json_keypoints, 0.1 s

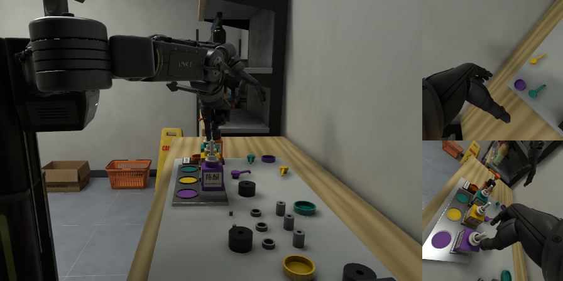R 441 -206 1051, 3 2 -100, 48 88 3, 24, tips 13 15 106, 13 66 107, 5 37 72, -8 33 55, -18 33 50. L 662 130 1092, 1 0 -100, -92 40 0, 81, tips 13 10 103, 18 -89 104, 3 -90 105, -11 -90 102, -24 -88 86. Base. Camera 275 -942 1217, 21 95 -24, 98 -22 0
{"right": {"points": [437.4, -208.1, 1171.2, 430.2, -225.6, 1050.7, 451.2, -187.0, 1051.8], "thumb": [12.6, 14.8, 105.9], "index": [13.1, 66.1, 106.8], "middle": [4.9, 36.5, 72.1], "ring": [-8.1, 33.4, 55.2], "little": [-18.0, 32.8, 50.0]}, "left": {"points": [661.1, 129.5, 1212.1, 615.7, 149.6, 1091.8, 708.0, 109.8, 1092.3], "thumb": [12.7, 10.3, 103.3], "index": [17.7, -89.0, 104.3], "middle": [3.3, -89.5, 105.2], "ring": [-10.5, -90.1, 102.1], "little": [-23.6, -87.9, 85.7]}, "base": [0.0, 0.0, 0.000]}

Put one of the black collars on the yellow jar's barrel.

{"right": {"points": [437.4, -208.2, 1171.1, 417.4, -249.2, 1049.8, 464.0, -163.3, 1052.5], "thumb": [12.6, -10.2, 102.9], "index": [18.1, 88.1, 104.8], "middle": [4.9, 85.5, 105.1], "ring": [-8.2, 33.6, 54.7], "little": [-17.8, 32.8, 50.1]}, "left": {"points": [661.1, 129.6, 1212.1, 615.6, 149.7, 1091.8, 708.0, 109.9, 1092.3]}}
